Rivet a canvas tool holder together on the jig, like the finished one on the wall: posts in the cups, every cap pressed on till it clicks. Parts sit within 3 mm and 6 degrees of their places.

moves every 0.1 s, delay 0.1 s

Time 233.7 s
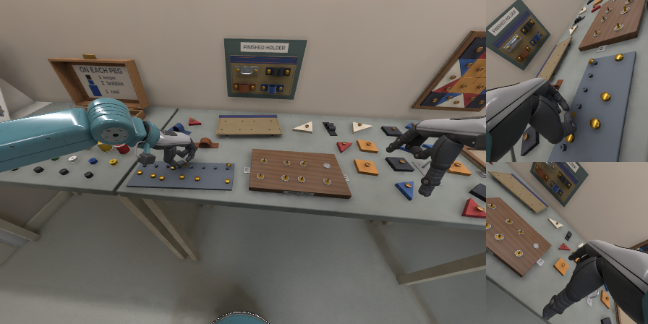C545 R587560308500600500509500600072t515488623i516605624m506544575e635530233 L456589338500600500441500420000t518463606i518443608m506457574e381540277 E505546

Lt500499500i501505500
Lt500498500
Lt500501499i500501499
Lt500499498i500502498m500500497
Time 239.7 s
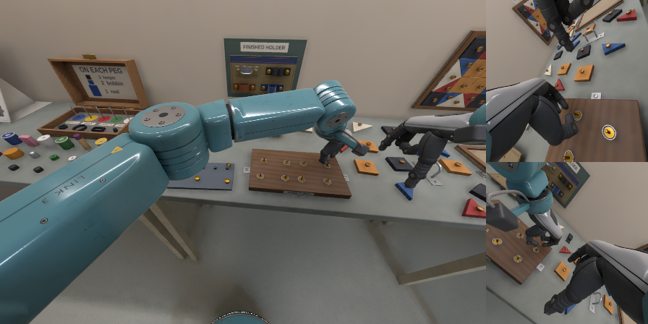C545 R584561314499600501508500600060t515495624i515597625m506544575e634529238 L563581336500600500423501436006t518468606i518438608m506456574e475536299 E505546

R474511548501498503500t500505500i500494499e484493542 L454494525499487497500t498516503i498484501e457495516
R474511549502498503500t500504500i500497500 L452498526499487496500t497516509i498482510e457496514
R475511548502499504500t500509501i500489500m500500499 L453499526499487497500t498515515i499486516
R475512548502499504500t498502499i500499499m500499500 L453500526499487497500t499511513
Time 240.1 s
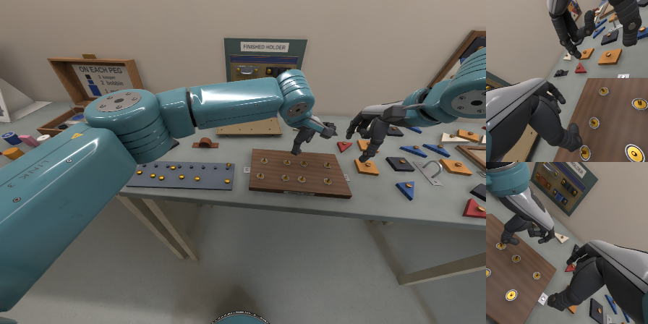C545 R573565333494600501506499600049t515503624i515590625m506544574e628527255 L545579346505600500437503422034t515486613i515418615m506456574e459534305 E505546

R474512549502498503500 L452501526499487497500i500496506
R474511549502498503500 L452501526499487497500
R474511548502499504500t500498500i500502500 L452500526499487497500t500501501e466499500
R475511548502499504500t501499500m500501500 L453499526500487497500
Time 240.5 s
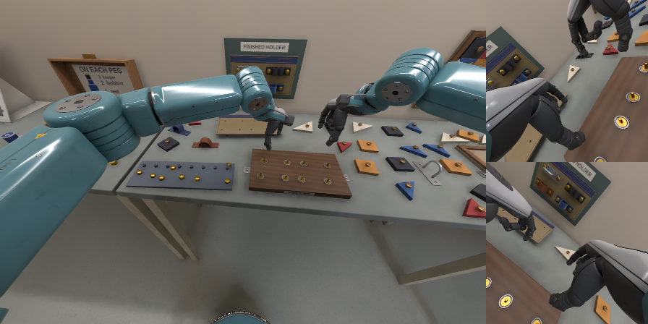C545 R562571354488599502504498600046t514505623i515589624m506543575e617529271 L524579357510599500453505412046t515495623i515411624m506456574e442536307 E505546

R475511548502498504500 L452499526500487497500
R474512549502498504500t501500500e459507529 L452500526499487497500
R475511549502499503500 L452500527499486497500
R476509546502499503500 L453500526499486497500
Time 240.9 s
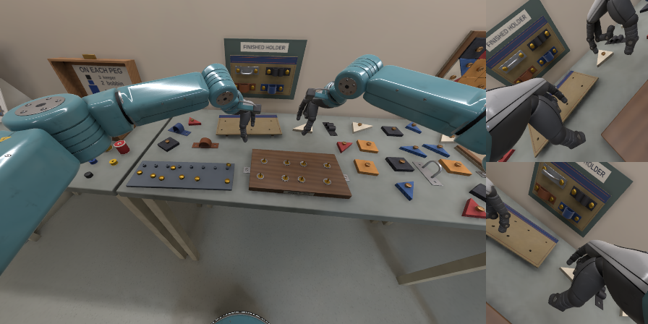C545 R550576374483598503502497600047t515504623i515589624m506544574e600532285 L504579368515599502471506404047t515495624i515411624m506456574e429536306 E505546

R481508536502499503500 L453500526499487497500e479499495
R487506525 L453500526500487498500
R494503513502500501500 L453499525500487498500
L456500523500488497500
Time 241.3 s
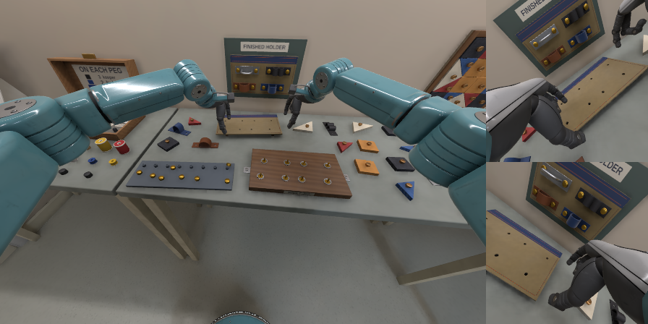C545 R543579388479598504501496600047t515504623i515589624m506544575e581536293 L484579379518598504491506401047t515495624i515411624m506456574e420536304 E505546

L466500518500490498500
L477500513500493499500
L488500507
hold
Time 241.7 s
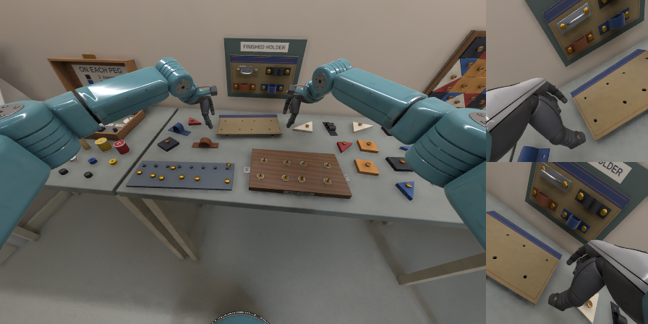C545 R543579388479598505501495600047t515504623i515589624m506544575e580536294 L471579387520598506504505400047t515495624i515411624m506456574e416537302 E505546

L500500500500500500500
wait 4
R498509499 L503509500
R496517499 L505517501500501500500
R497521499500501500500 L504521501e503507500
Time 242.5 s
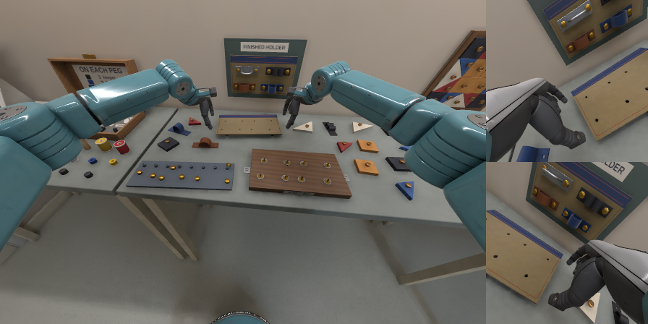C545 R542581388479598505501495600047t515504623i515589624m506544575e580537294 L471581387520598506504505400047t515495624i515411624m506456574e416538302 E505546

R498518500 L502518500e501505500
R497512499 L502512500
R494507500 L505507500
R492502501 L507502500
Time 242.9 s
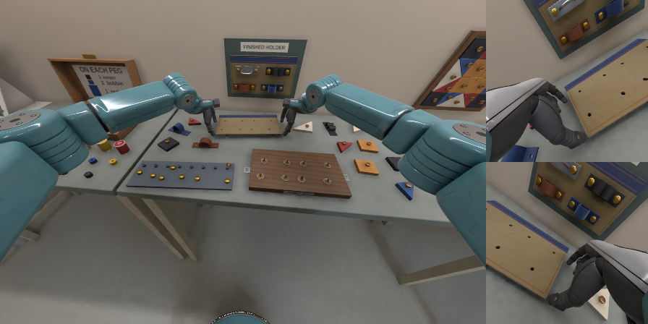C545 R541588388479598506502495600047t515504623i515589624m506544575e580540293 L473588387520598506503505400047t515495624i515411624m506456574e417541303 E505546

R493500500 L507500500
R495500500t498500500 L505500500t499500500
R497500500 Lt502500500
hold
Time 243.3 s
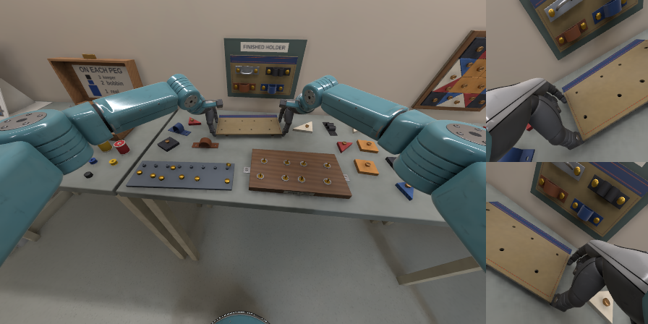C545 R539588388479598506502495600047t512504623i515589624m506544575e578541294 L474588387520598506504505400047t512495623i515411624m506456574e418541303 E505546

Lt504501500
R498498500t502500500 L502498500
R498490500t503500500 L502490500t504501500i501500500
R498481499i501500500 L503481499t504500500
R500474496 L504473496
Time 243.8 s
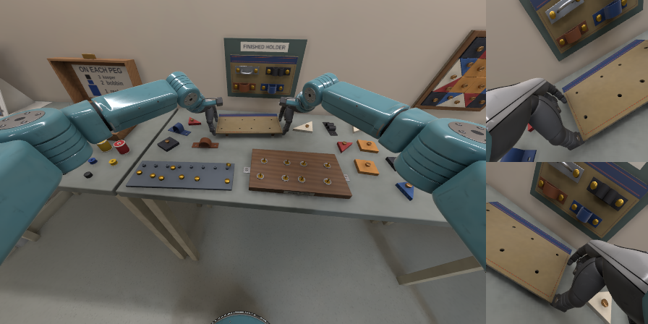C545 R539586388479598506502495600047t511505623i514589624m506544575e578540294 L474586387520598506504505400047t513496623i515411624m506456574e418541303 E505546

R502473491t504499500 L506472492t504500499
R508479480500501500500e530485491 L513480482500501499500t505500499
R514489468t505499500i502499500e544488484 L519489471500502499500i501500500
R518496461500501501500e548493479 L522495465500502500500
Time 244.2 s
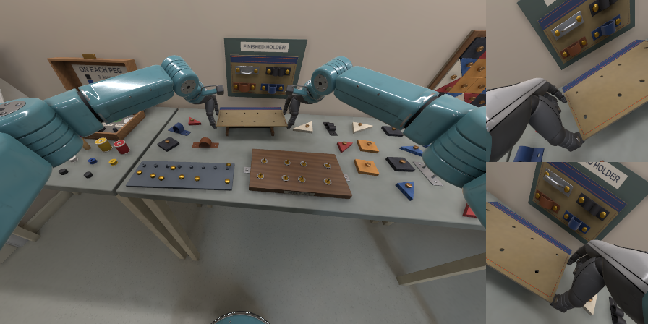C545 R542576382480598506503494600047t512504623i515590624m506544575e585535292 L478577382521598506503505400047t513495622i515411624m506456574e417537303 E505546

R518498459500502501500t504500500e544496477 L523498464500502500500
R518499459e540497475 L524499464500502500500
R518500459499502501500 L523499464499502500500t504501501
R518499459t503500500 L524499463499503499500e500495500
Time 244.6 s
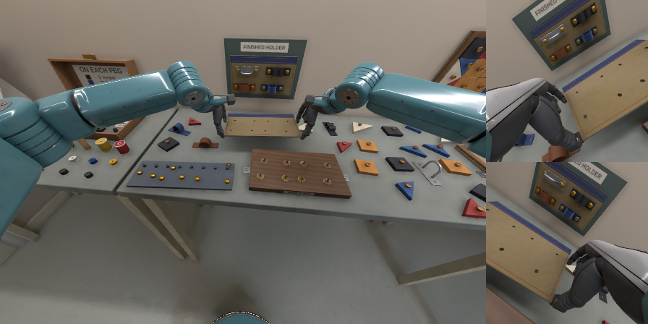C545 R551576366480598507505494600047t513504623i515589624m506544575e604533282 L486576367520598506500506400047t513496622i515411624m506456574e413536301 E505546

R518499459499502500500t502500500 L524500463
R518499459 L523499463500502500500t503500501
R518499459500501500500 L524499463500502500500
R519499459500502501500 L524499463500503500500t502499501i501499501
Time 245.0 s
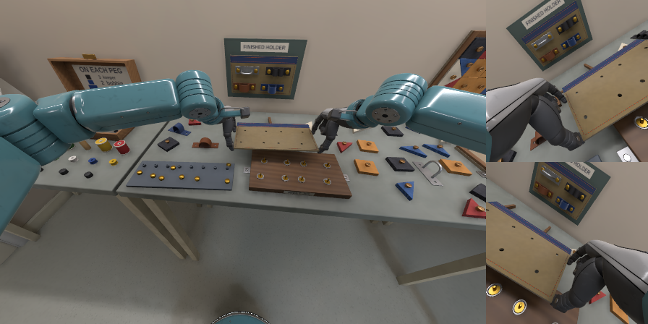C545 R560576349480598507508494600047t512505623i515589624m506544575e618533270 L495576352520598505497506400048t513496623i515411624m506456574e414535302 E505546

R519500459t502500501e523498465 L524499463
R519500459499501500500i501500501 L523499463499502499500t501499500
R518499460499501500500t501500501 L522499465500502499500t501499500e514495504
R514499467499501500500t501500500 L519499471500502500500t500499500
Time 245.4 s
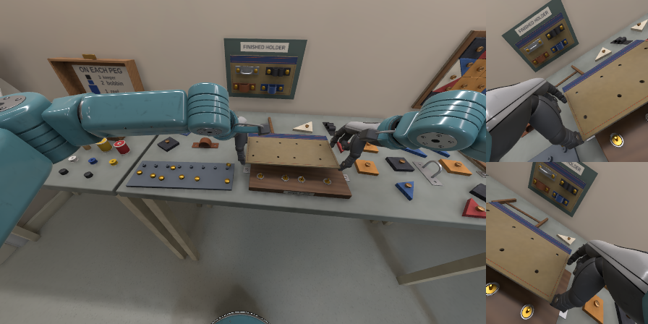C545 R568576332480598508511494599047t512505623i515590624m506544575e628533255 L504576337521598504495505400047t512495624i515410625m506456574e418535303 E505546

R510499476i501499500 L515499478500502500500i502500500
R504500487t500500499 L508500488t500499500
R500500495500500501500 L504500495t500500499i502501499
hold
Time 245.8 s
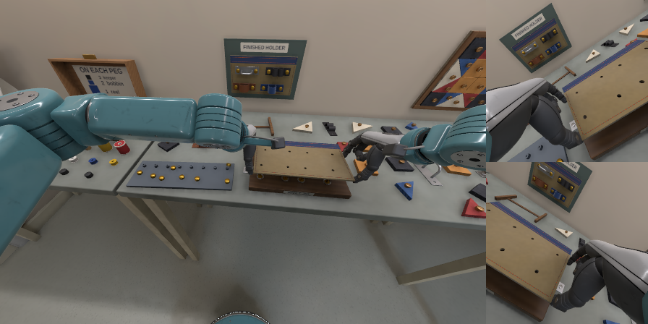C545 R573576324480598508512495599047t511505623i515589624m506544575e633534245 L508576330521598504493506400046t511494623i515410625m506456574e423534304 E505546

Rt500500501 Lt501501500
hold
hold
Rt501500500
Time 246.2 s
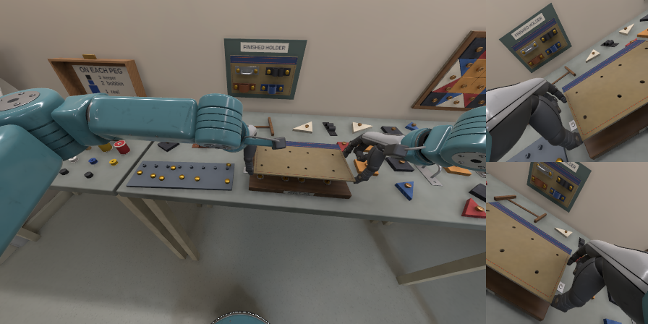C545 R573576323480598508513495599047t510505624i515589624m506544575e633534245 L508576330521598504493506400047t511495623i515410623m506456574e423534304 E505546

hold
Ri502499500
R498500500500499500500 Li501501501
R498501500 L501501499
R498507501499499500500 L501507500499501500500
R498513501498499500500 L502513500498501500500
R498514501498499500500i502500500 L502515500498501500500i502501500
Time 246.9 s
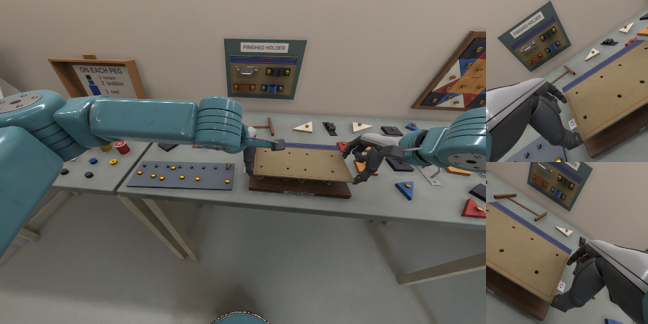C545 R573578324480598507513496599047t510504623i515589624m506544575e633534245 L508578330521598503493505400047t511495623i515411624m506456574e423534305 E505546

R498512501 L501513500
R498510500499499500500 L501510500499501499500
R498508500 L502508500
R498504500t501501500 L502504500
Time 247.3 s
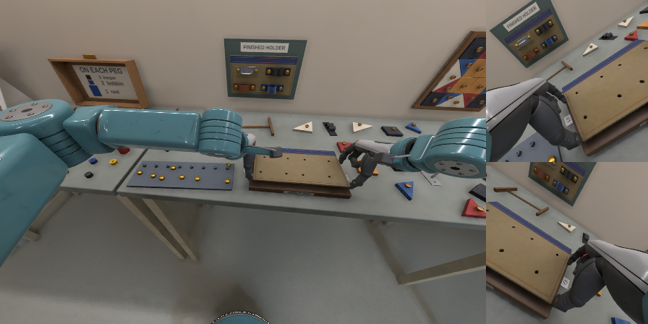C545 R573583324480598505513498599047t511504623i515589624m506544575e632536246 L508584330521598501493502400047t511495623i515411624m506456574e423538304 E505546

Lt502500500
Rt503500500 Lt504500500
Lt502500500
Rt504500500 Lt502500500
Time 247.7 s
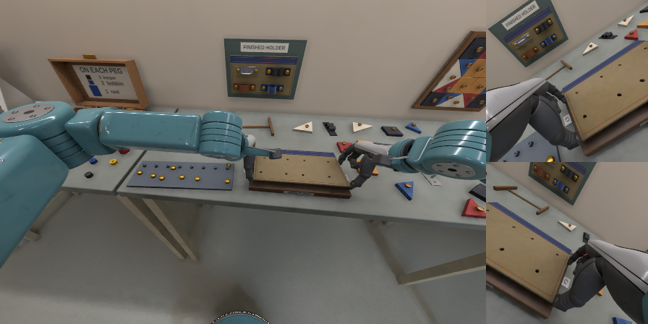C545 R573584324481598505513498599047t511505623i515589624m506544575e632536246 L508584330521598501493502400046t512495623i515411624m506456574e423539304 E505546

Rt504500500 Li502500500
Lt502501500
L502499499t503501500
R497496500t502499500 L502495499
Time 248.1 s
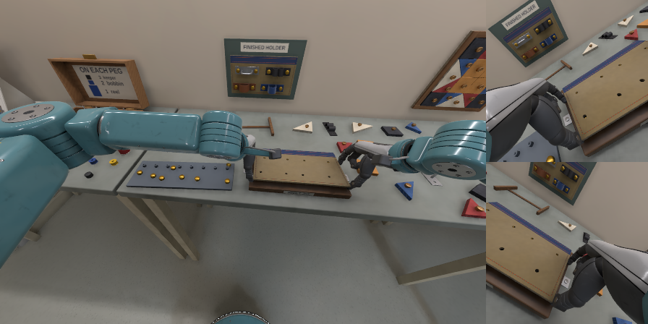C545 R573584324481598505513498599047t513505623i515589624m506544575e632536246 L508584330521598501493502400047t513495623i515411624m506456574e422539304 E505546

R497491500 L502491499t503501500
R497487500t501499500 L502487499t504500500
R498484500t501500500 L502484499i502500501
R498479500t501500500 L502478499t504500500e502485500
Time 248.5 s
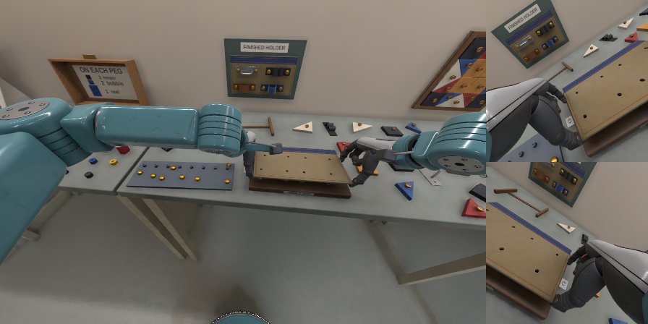C545 R573580324481598505513498599047t512504623i515589624m506544575e632535246 L508581330521598501493502400047t514496623i515411624m506456574e422537304 E505546

R497473500 L502472499e502481500
R497469499t501500500 L502469499t504501500
R497470499 L502470499500500500500t502501500i501499500
R498475500 L502474499
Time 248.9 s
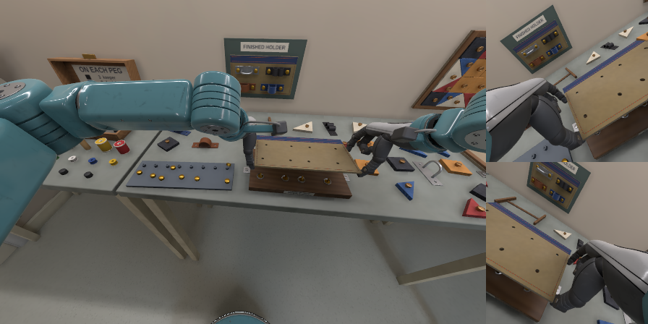C545 R573569324480598505513498599047t512505623i515589624m506544575e632532246 L508569330521598501493502400047t514496623i516411625m506456574e422531304 E505546

R498481500i501499501 L502481500t501500500
R498489500 L502489500t501500500
Lt500500501
Li501499499
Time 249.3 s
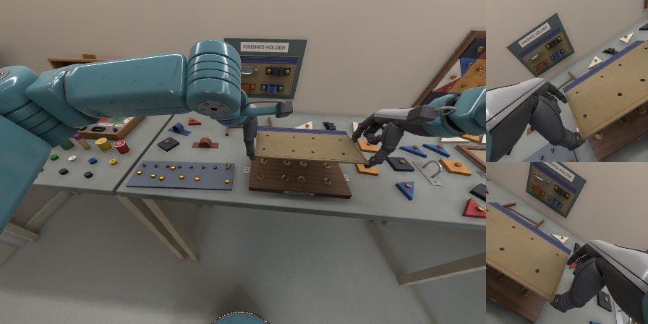C545 R573563324480598505513498599047t512505623i515589624m506544575e632530247 L508563330521598501493502400047t513496623i515411625m506456574e423527304 E505546

Rt501499501 Lt499500500
hold
Lt499500499
Lt499500500
hold
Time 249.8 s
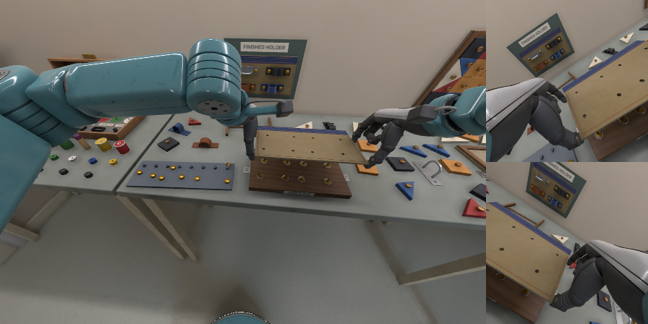C545 R573563324480598505513498599047t512504624i515589625m506544575e632530247 L508563330521598501493502400047t511495623i515410623m506456574e423527304 E505546

Rt501501500 Li501501501
Ri502500500 Lt502500500
R498501499i502501499 L502501499
R498509499e501500498 L502509499t503500500
R498518500e502503497 L501518499t503500500i502501500
R498525500501499500500e502507497 L501525500t504501500
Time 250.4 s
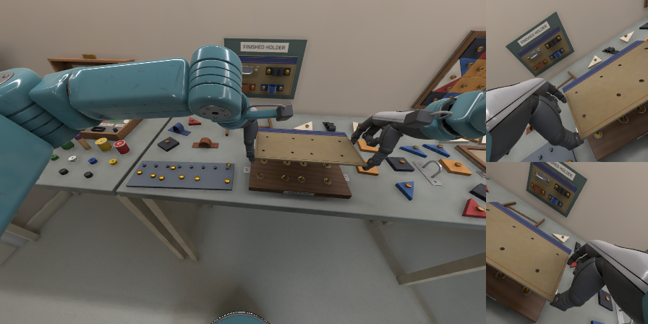C545 R573565324480598505513498599047t512505624i515590624m506544575e632530247 L508566330521598501494502400047t511495623i515410624m506456574e423527304 E505546

R498530500e503509496 L502529500501501499500i502502500
R498531499 L502531499
R498528499501499500500i501499501 L501528498t504500500
R497521499 L501521499t504500500
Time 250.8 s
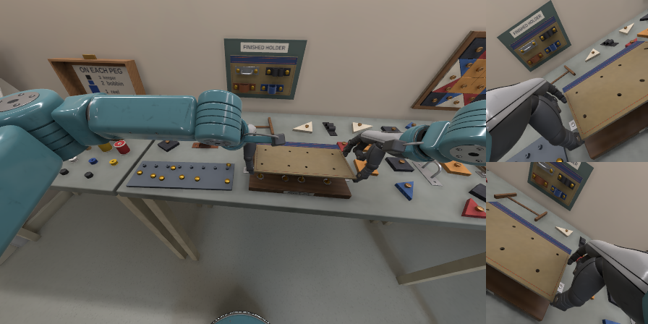C545 R573578324481598505513497599047t511505624i515590623m506544575e632533246 L508578330521598502493503400047t513496623i515411624m506456574e423534304 E505546

R498514500 L502514499t505500500
R498510500i502499500 L502510499
R498508500 L502507499t502499500i501500501
Rt502499499i502499500 L502504500t501499500
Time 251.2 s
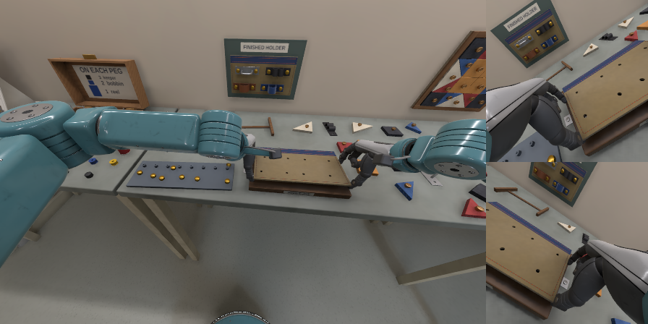C545 R573583324481598506512496599047t511505624i515590624m506544575e632536246 L508584330521598502493503400047t515496623i515411624m506456574e422538304 E505546

Lt500499500
hold
Ri502498501
hold
Rt499499501 Lt500500501i502501499
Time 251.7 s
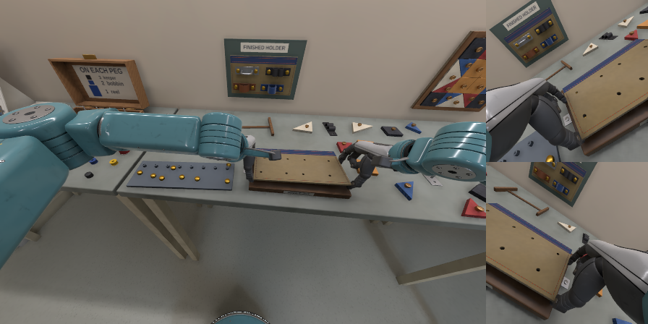C545 R573584324481598506512496599047t512505623i515589624m506544575e632536246 L508584330521598502493503400047t513495623i515411625m506456574e422539304 E505546

Lt499500500
hold
R498500499 Li501500500
R498499499t503500500
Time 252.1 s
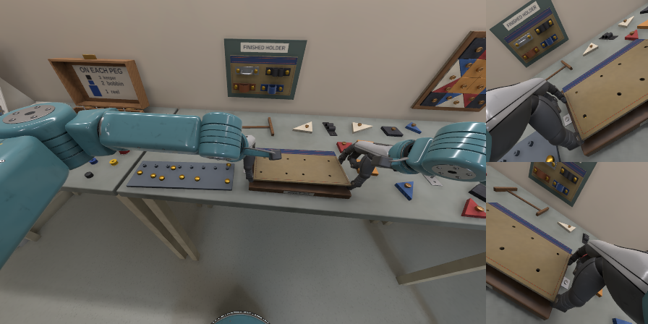C545 R573584324481598506513496599048t511504624i515589624m506544575e632536246 L508584330521598502493503400047t512496623i515411623m506456574e422539304 E505546

Rt504501500 L501500499501501499500
R497499499500500499500t501501500i502499500
R497499498 L501500500500502499500
R497499498500500500500
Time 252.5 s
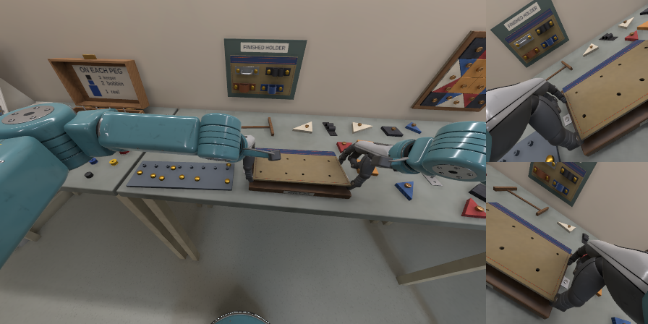C545 R573584324482598507513496599047t512504624i515589624m506544575e632536246 L508584330522597502493504400047t512496623i515411624m506456574e422539304 E505546

Rt501501500 Lt501500501i502500501
Ri502499500 Lt501499501
hold
Rt502500499
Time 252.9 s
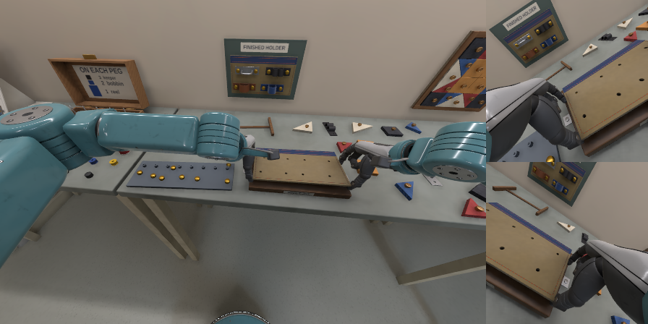C545 R573583323482598507514496599047t512505623i515589624m506544575e632536246 L508584330522597502492503400047t512495624i515410624m506456574e422539304 E505546

Li502501500
Rt502500499
Rt503500500
R498501499500499501500t504499500 L502501499501501500500
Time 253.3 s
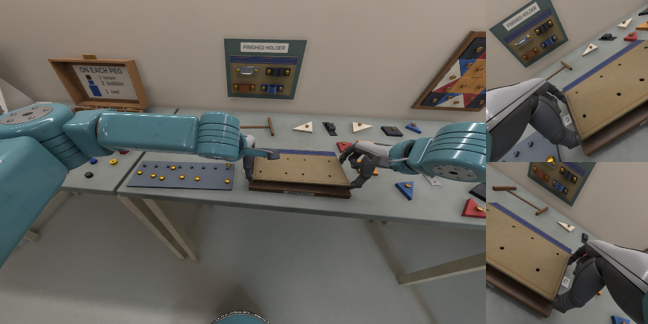C545 R573583323482598507514496599046t513505622i515589624m506544575e632536246 L508584330522597501492503400047t512495624i515410624m506456574e422539304 E505546

R498502499 L502501499501501501500
R498503499500499501500
R498503500500499502500t503500500 L502501499500501501500e503495501
R497503500 Li502501501
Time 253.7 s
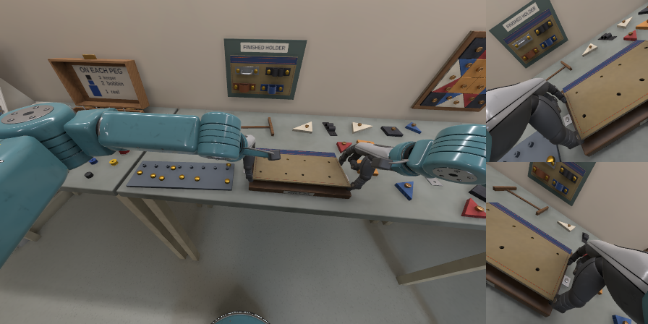C545 R573584323481598507514496599047t515504622i516589624m506544575e633536245 L508584330521598502492503400047t512495624i515410624m506456574e422539304 E505546

R498503500t502500500i501499500 L502501499501500501500
Lt501501499i502502500
Lt500501500
Rt501500501
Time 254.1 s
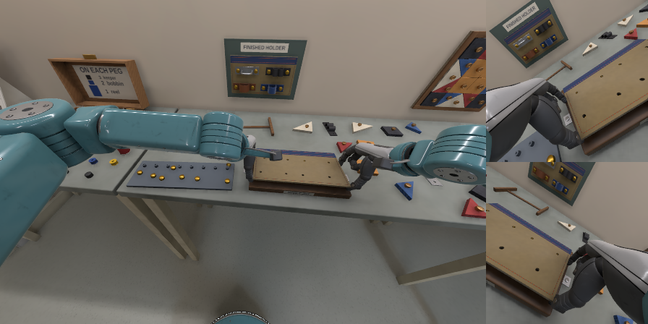C545 R573584323479598506513497599047t515504622i515588624m506544575e633537245 L508584330520598502493503400046t512495623i515411624m506456574e423538305 E505546

Ri501500501 Li501501500
Rt500501501
Rt498501500
Rt499501500i501500500 L502501499500502500500
R499503499500498501500 L501501499500503500500
